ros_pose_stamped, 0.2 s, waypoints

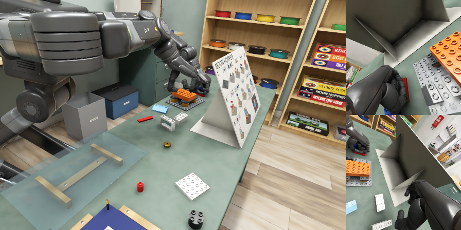R 531 -101 898, 1 -1 -100, 98 20 1, 24, tips 17 19 106, 16 74 108, 6 43 74, -10 40 66, -22 39 59. L 642 226 761, 1 -1 -100, -88 47 -1, 0, tips 17 -39 106, 19 -50 106, 7 -44 68, -10 -41 61, -22 -40 55. Base. Camera 492 -760 1173, 1 87 -49, 100 3 8
right_pose: {position: {x: 0.5308, y: -0.1014, z: 0.8976}, orientation: {x: 0.632, y: 0.775, z: 0.000, w: 0.005}}
right_gripper: {position: 0.0245}
right_thumb: {thumb_x: 0.0166, thumb_y: 0.0192, thumb_z: 0.1063}
right_index: {index_x: 0.0164, index_y: 0.0743, index_z: 0.1078}
right_middle: {middle_x: 0.0063, middle_y: 0.0431, middle_z: 0.0739}
right_ring: {ring_x: -0.0098, ring_y: 0.0405, ring_z: 0.0661}
right_little: {little_x: -0.0216, little_y: 0.0390, little_z: 0.0591}
left_pose: {position: {x: 0.6420, y: 0.2260, z: 0.7610}, orientation: {x: -0.514, y: 0.858, z: -0.005, w: 0.000}}
left_gripper: {position: 0.0000}
left_thumb: {thumb_x: 0.0171, thumb_y: -0.0393, thumb_z: 0.1057}
left_index: {index_x: 0.0195, index_y: -0.0503, index_z: 0.1064}
left_middle: {middle_x: 0.0067, middle_y: -0.0442, middle_z: 0.0679}
left_ring: {ring_x: -0.0100, ring_y: -0.0410, ring_z: 0.0610}
left_little: {little_x: -0.0217, little_y: -0.0404, little_z: 0.0551}
base: {forward: 0.0000, left: 0.0000, turn_left: 0.000}

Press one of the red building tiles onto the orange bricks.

right_pose: {position: {x: 0.5320, y: -0.1011, z: 0.8967}, orientation: {x: 0.632, y: 0.775, z: -0.001, w: 0.004}}
right_gripper: {position: 0.0244}
right_thumb: {thumb_x: 0.0161, thumb_y: 0.0190, thumb_z: 0.1066}
right_index: {index_x: 0.0161, index_y: 0.0745, index_z: 0.1078}
right_middle: {middle_x: 0.0063, middle_y: 0.0428, middle_z: 0.0732}
right_ring: {ring_x: -0.0099, ring_y: 0.0406, ring_z: 0.0661}
right_little: {little_x: -0.0210, little_y: 0.0392, little_z: 0.0584}
left_pose: {position: {x: 0.6585, y: 0.2183, z: 0.7560}, orientation: {x: -0.514, y: 0.858, z: -0.002, w: -0.001}}
left_thumb: {thumb_x: 0.0181, thumb_y: -0.0435, thumb_z: 0.1039}
left_index: {index_x: 0.0204, index_y: -0.0485, index_z: 0.1057}
left_middle: {middle_x: 0.0067, middle_y: -0.0442, middle_z: 0.0659}
left_ring: {ring_x: -0.0100, ring_y: -0.0415, ring_z: 0.0596}
left_little: {little_x: -0.0207, little_y: -0.0404, little_z: 0.0537}
